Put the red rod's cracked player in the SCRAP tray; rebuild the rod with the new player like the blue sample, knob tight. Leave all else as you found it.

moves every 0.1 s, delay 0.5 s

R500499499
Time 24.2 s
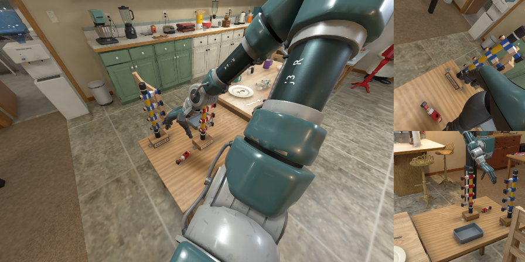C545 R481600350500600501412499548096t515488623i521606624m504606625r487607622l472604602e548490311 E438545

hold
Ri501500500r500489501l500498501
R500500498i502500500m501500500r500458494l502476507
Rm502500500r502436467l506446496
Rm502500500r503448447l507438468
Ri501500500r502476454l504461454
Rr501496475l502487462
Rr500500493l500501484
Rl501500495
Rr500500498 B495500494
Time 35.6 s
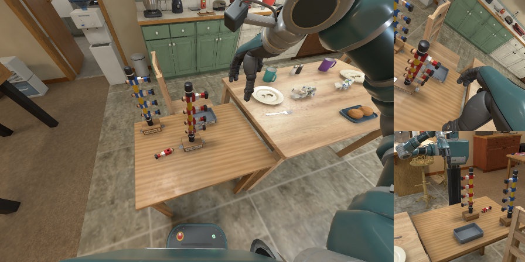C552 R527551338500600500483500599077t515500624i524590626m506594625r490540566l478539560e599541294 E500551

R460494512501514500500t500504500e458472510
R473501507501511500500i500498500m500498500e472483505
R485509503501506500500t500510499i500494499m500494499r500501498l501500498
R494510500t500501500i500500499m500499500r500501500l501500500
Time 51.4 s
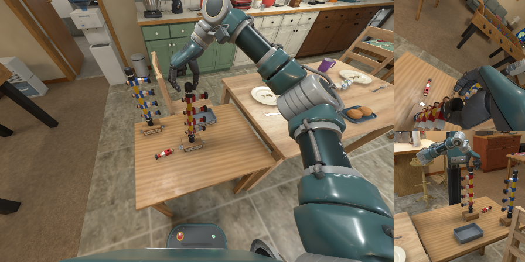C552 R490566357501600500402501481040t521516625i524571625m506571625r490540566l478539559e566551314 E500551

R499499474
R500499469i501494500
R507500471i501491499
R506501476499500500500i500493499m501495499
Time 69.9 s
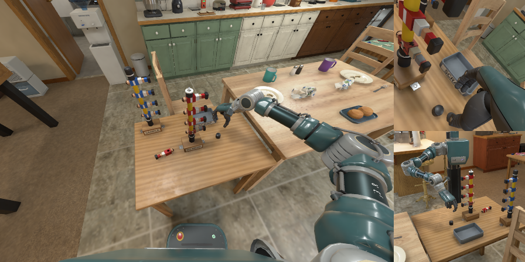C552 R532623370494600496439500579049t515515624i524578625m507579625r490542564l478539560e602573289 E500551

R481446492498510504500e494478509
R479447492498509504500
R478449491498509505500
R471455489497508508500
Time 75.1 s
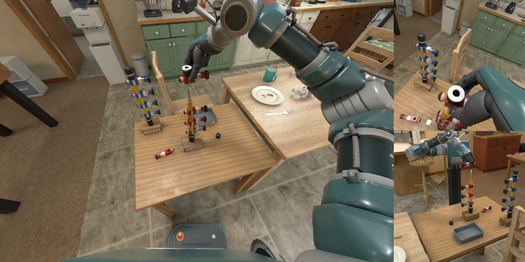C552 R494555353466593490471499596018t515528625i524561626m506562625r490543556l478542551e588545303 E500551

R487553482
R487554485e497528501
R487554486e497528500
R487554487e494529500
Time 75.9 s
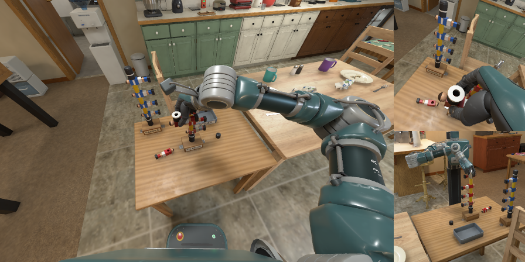C552 R484589331465593492475499597018t515528625i524561626m506562625r490543556l478542551e589561303 E500551

R487555491
R487555492500499500500e491533492
R487554492e489530492
R488553492500499500500e489529491
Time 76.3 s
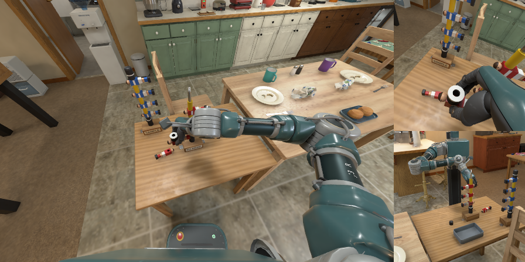C552 R479613327466593491474499597018t515528625i524561626m506562625r490543556l478542551e585575302 E500551

R490548493e491527490
R494542496e494522490
R498533498e496516491
R499525499e498511493
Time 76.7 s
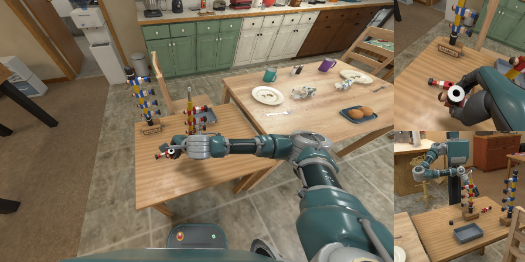C552 R474636323466593491472500596018t515528625i524561626m506562625r490543556l478542551e581589300 E500551

R499515500e499507496
Re500503498
R500501499
hold
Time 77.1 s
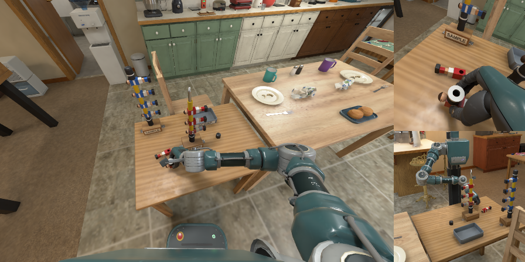C552 R471654322466594490472500596018t515528625i524561626m506562625r490543556l478542551e577598296 E500551

hold
hold
hold
R499499500
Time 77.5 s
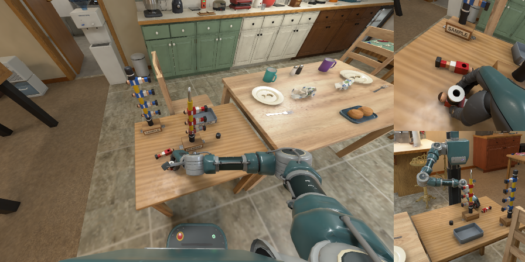C552 R471658322466593490472500596018t515528625i524561626m506562625r490543556l478542551e577600294 E500551

hold
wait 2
R499500500501499500500t501507498i499496498m500497499
R500499500501498500500t501500500i500499500m500499500
R500499499500499500500t500499500i500501500m500501500
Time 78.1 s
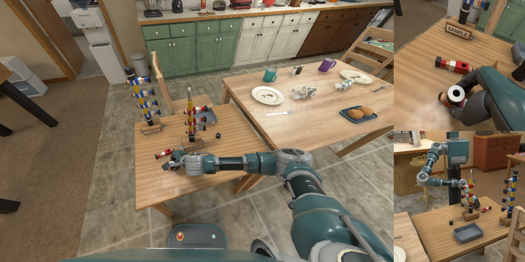C552 R471658322466594490472500596018t515528625i524561626m506562625r490543556l478542551e577600295 E500551

R500499499500501500500t500499500i500502500m500502500
R499499499500501500500t500499500i500503500m500503500
R500497499500499500500t500498500i500503500m500503500
R505488501500499500500t500493500i500510500m500508500r500498504l500499503
R511478503500501500500t500489500i500514500m500513500e513484504
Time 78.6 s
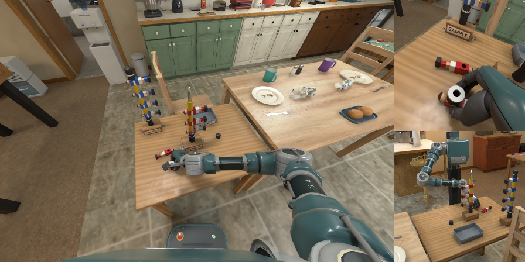C552 R471658322466594491470499596020t516527625i524561625m506562625r490543556l478542551e577600295 E500551

R517466505500502500500t499492500m500511500r500498507l501498506e518477504
R521458506500502500500i500506500r500500504l501499503e524473502
R525453508500504501500r500500504l500500502e526470499
R527452509499505501500r500500502l500500502e527469497
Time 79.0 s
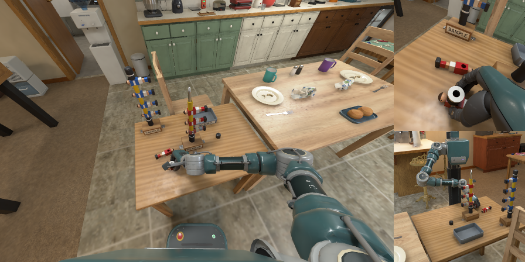C552 R472657322466593490470499595025t516525625i524565626m506566625r490543556l478542551e579599295 E500551

R528451510499506502500r500500502e527468494
R528452510499506502500r500500502e527467492
R529452511500505502500l500500502
R529452512500503501500r500499501
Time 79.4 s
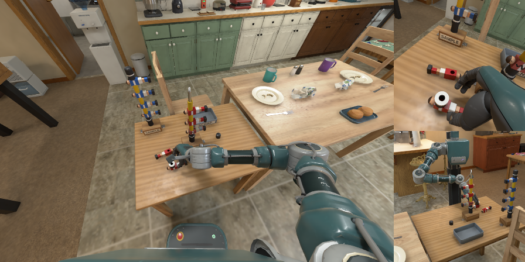C552 R480642324465593491473499596047t515516625i524578626m507578625r490541562l479540556e587588295 E500551

R530453513499502501500r500499501
R530453514499501502500l501499501
R528453517
R524453520500498502500
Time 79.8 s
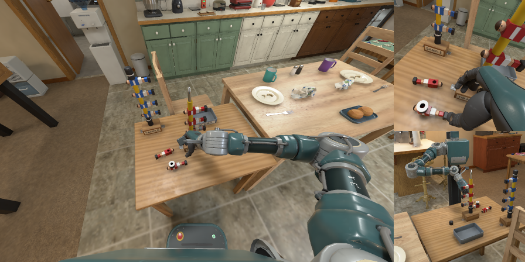C552 R491622329461592494482499598047t515516625i524578626m507578625r490541565l478540558e598575292 E500551

R515454526499497502500e504477497
R506455532499496502500e495480508
R493459537499494502500e486484519
R485465538500493503500
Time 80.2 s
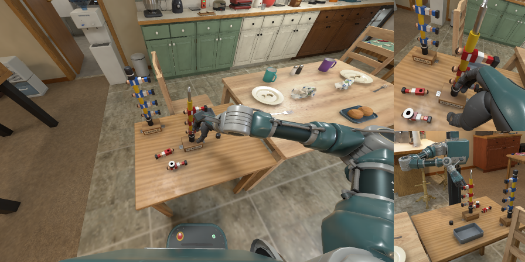C552 R504602335459591494485499599047t515516625i524578626m507578625r490540566l478539560e607563285 E500551

R482473533500494503500
R484483524500495502500
R490491512
hold
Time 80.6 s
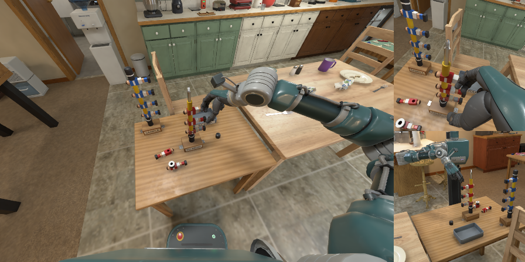C552 R510583347457590491480500598047t515516625i524578626m507578625r490540566l479539560e606555288 E500551

R499499499
hold
R497502499t500503500i500497500m500497500
R493509497t500506500i500494500m500495500
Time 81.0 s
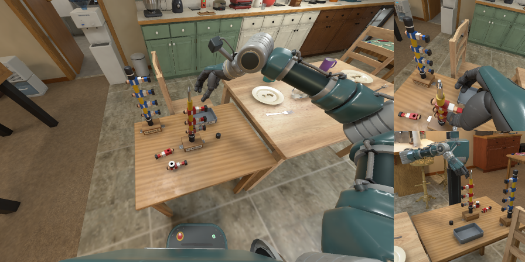C552 R503573359455588487471500596047t515516625i524578626m507578625r490540566l479539560e598553296 E500551

R487517496m500495500
R483522495t500505500i500494500m500495500
R482524495500501499500t500505500i500494500m500495500
R484522495t500505500i500494500m500495500
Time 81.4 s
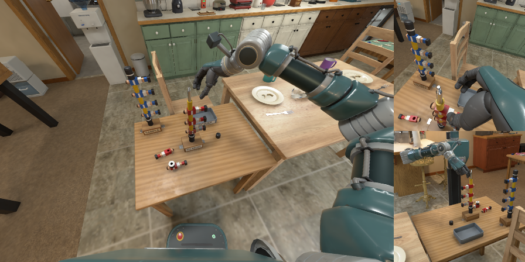C552 R503573359455588487472500596047t515516625i524578626m507578625r490540566l479539560e598553296 E500551

R487517495t500505500i500494500m500495500
R493510497t500506500i500494500m500495500
Rt500506500i500494500m500495500
Rt500506500i500494500m500495500
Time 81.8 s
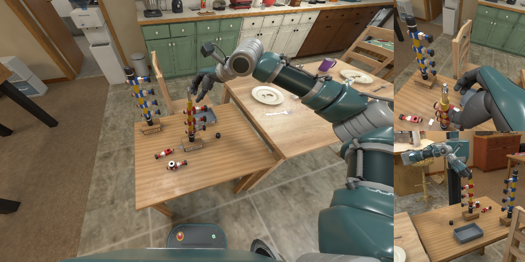C552 R498580358455588487472500596034t515522625i524571626m506572625r490540566l479539560e596556298 E500551

Rt500500499i500494500m500495500
Ri500493500m500495500
Ri499498499m500494500
Ri499500499m500494500
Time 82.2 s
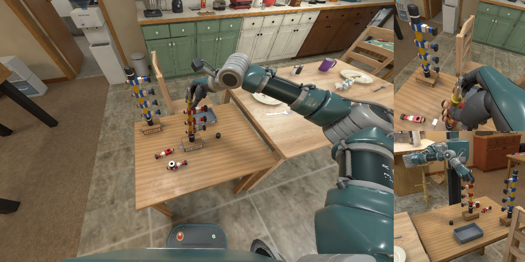C552 R494586357455588487472500596022t515528625i524563626m506565625r490540566l479539560e594558299 E500551

Rm500494500
Rt500505499i500495499m500499499
Rt500508499m500498498r500500498l500500498
Rt500507499m499499498r500500497
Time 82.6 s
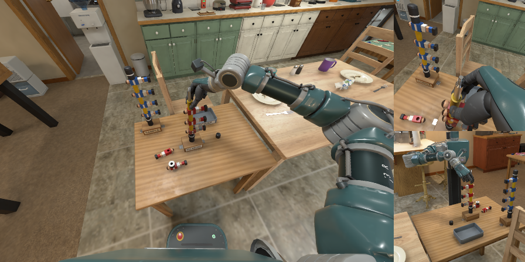C552 R494586357455588487472500596016t515527625i525557626m506559626r490540566l479539560e594558299 E500551

Rt501506499l501500497
R499500498r500500497
Rm500498499r500501498l500501498
R498500498
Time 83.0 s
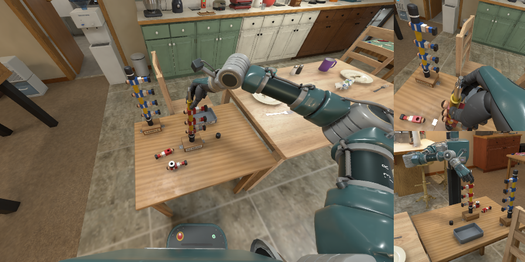C552 R494586357455589487472500596015t515527624i524557626m507557626r490540566l479539560e594558299 E500551

hold
hold
R499486498i498495499r500501499l500500499e499491501
R499471498t501506499i498495498r500501498e498485502
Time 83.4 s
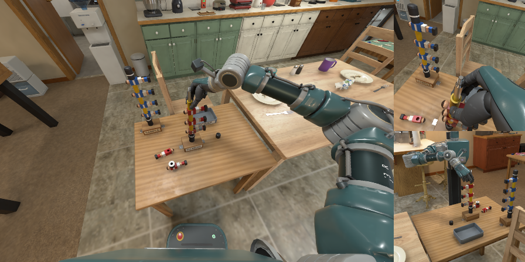C552 R494586357455589487472500596014t515528624i525557626m506557625r490541562l479540556e594558299 E500551

R499456499i498494498m500497499l500501498
R499450499
R499445499e493474504
R500448499r500500499e493474503
R504459501500499500500e497481500
R509474504500497500500
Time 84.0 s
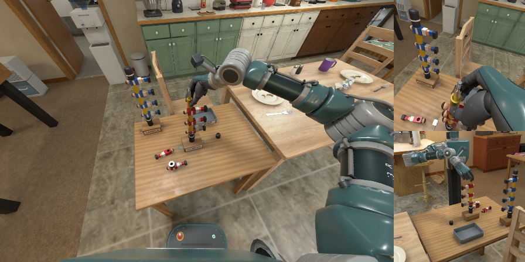C552 R494579357455589487473500596014t514528624i524557626m506558625r490542560l478540555e594554299 E500551

R519496508500496500500
R528514510500495500500
R535527512500494500500
R538532512500493501500
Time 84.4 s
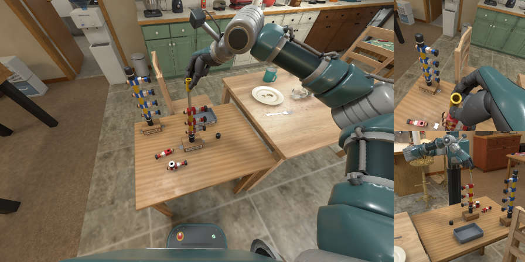C552 R494558357455588487472500596014t514527625i524557626m506557625r490542559l478541554e591544301 E500551

R536538512500493501500
R534541511500495500500
R530543510500497499500e512520487
R527546508e510517489
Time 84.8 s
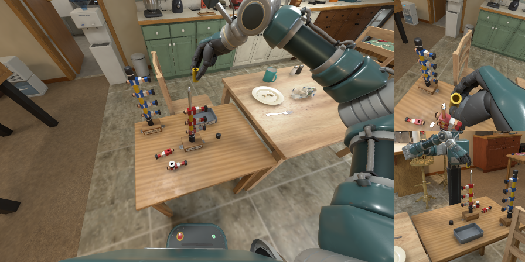C552 R504558360456588484466500594014t514527625i524557626m506557625r490542559l478541554e596548297 E500551

R523548507
R522550506
R521548506
R521550506500501500500
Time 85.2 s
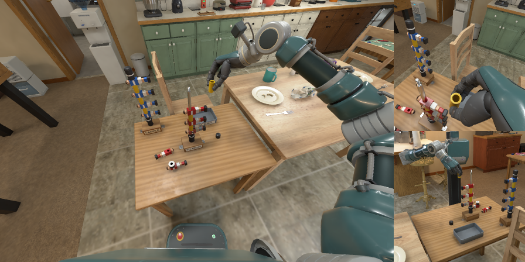C552 R519574366457588481459500591014t514527625i524557626m506557625r490542559l478541554e602558292 E500551

R521549506500502501500
R521549506500503500500t502507498m500499499e501517493
R522549506501503500500e500516494
R522549506501504500500
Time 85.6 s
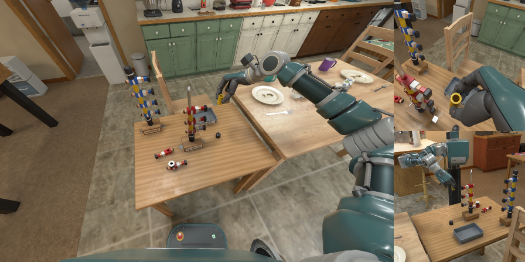C552 R529594369458588480458501591014t514527625i524557626m506557625r490542559l478541554e605565288 E500551

R522550506500506500500
R522548506500507500500
R521547505500507500500
R518545504501506499500
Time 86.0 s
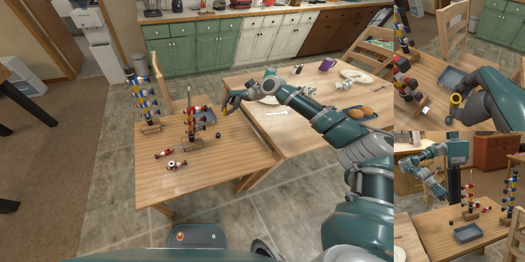C552 R538615372457588481460501592014t515527625i524557626m506557625r490542559l478541554e605573285 E500551

R511541502501504499500
R504535501e489516504
R501527500e490511504
R499518499
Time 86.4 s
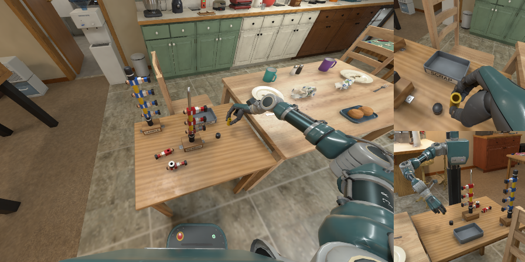C552 R548635375455588484468500595014t515527624i524557626m506557625r490542559l478541554e604582282 E500551

R499509499
hold
hold
hold
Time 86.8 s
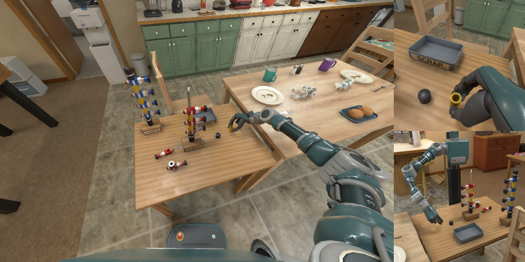C552 R552652377455588487472500596014t515527624i524557626m506557625r490542559l478541554e600588283 E500551

hold
hold
R499498499
hold
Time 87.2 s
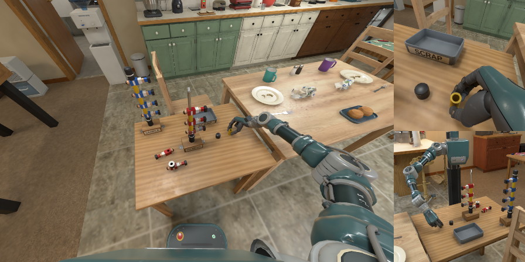C552 R553656377455588487472500596014t515527624i524557626m506557625r490542559l478541554e599590283 E500551

hold
Rt500507499m500499500
hold
Rt500505499i499496499
R499499500500499500500t501502500i500499500m500499500
R499498500500498500500t501499500i500501500m500500499
R499498499500500500500t501498500i500501500m500501500
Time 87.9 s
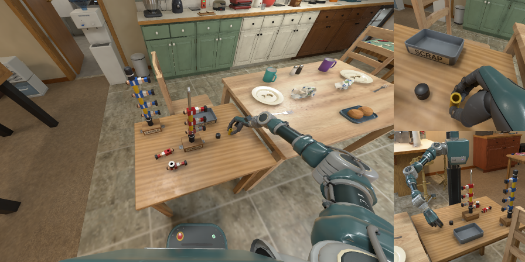C552 R553656377455588487472500596014t515527624i524557626m506557625r490542559l478541554e599589283 E500551

Rt500498500i500502500m500502500
R500499498t500498500i500503500m500503500
R500497500500499500500t500495500i500507500m500508500r500500501l500500501
R506489502t500491500i500515499m500514500r500498503l500500502
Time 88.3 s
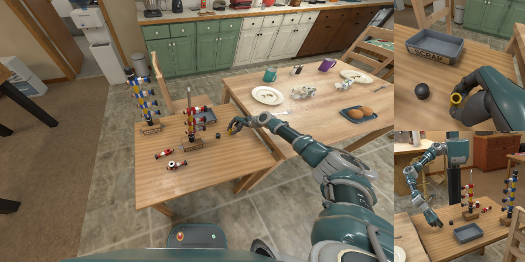C552 R553656377455588486471500596015t514527625i524557626m506557625r490542559l478541554e599590284 E500551

R512479503500501500500t500487499i500518499m500518500r500499505
R517469503t500491499r500499505
R514463501t500496500l500500502
R500459496500501499500t500501500r500500502
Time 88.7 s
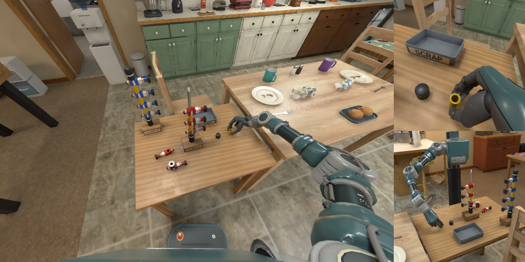C552 R553655377455588487471500596020t515524625i524560626m506560625r490542559l478541554e599589283 E500551

R483458489500501498500
R471456485500501498500l501498503e514476494
R467455483500501499500e512476495
R466455484500500499500r500500501l500500501
